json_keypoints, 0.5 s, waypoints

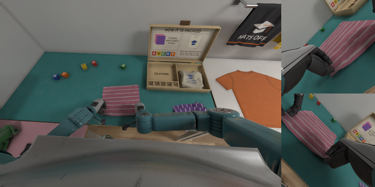R 324 25 802, 0 1 -100, 99 14 0, 0, tips 15 44 122, 21 56 124, 4 54 124. L 339 247 798, 3 0 -100, -100 0 -3, 11, tips 15 -34 124, 21 -60 125, 4 -60 125. Base. Head 3 60. Camera 112 4 1419, 50 3 -87, 6 -100 0
{"right": {"points": [324.1, 24.7, 922.3, 314.3, 24.0, 802.3, 334.1, 26.8, 802.3], "thumb": [15.4, 43.5, 121.8], "index": [21.1, 55.6, 124.4], "middle": [3.9, 54.4, 124.0]}, "left": {"points": [335.0, 247.6, 918.2, 323.2, 247.4, 797.7, 354.3, 247.3, 798.7], "thumb": [15.2, -33.7, 124.4], "index": [20.9, -59.7, 125.2], "middle": [4.0, -60.0, 124.9]}, "base": [0.0, 0.0, 0.000], "head": [0.056, 1.048]}

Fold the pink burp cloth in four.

{"right": {"thumb": [16.7, 51.5, 118.7], "index": [20.5, 48.0, 121.5], "middle": [4.1, 52.4, 123.1]}, "left": {"points": [335.3, 247.3, 915.9, 323.4, 247.0, 795.4, 354.7, 247.0, 796.4], "thumb": [15.5, -33.4, 123.9], "index": [20.9, -59.9, 125.2], "middle": [4.0, -59.4, 125.3]}, "base": [0.0, -0.1, 0.000]}
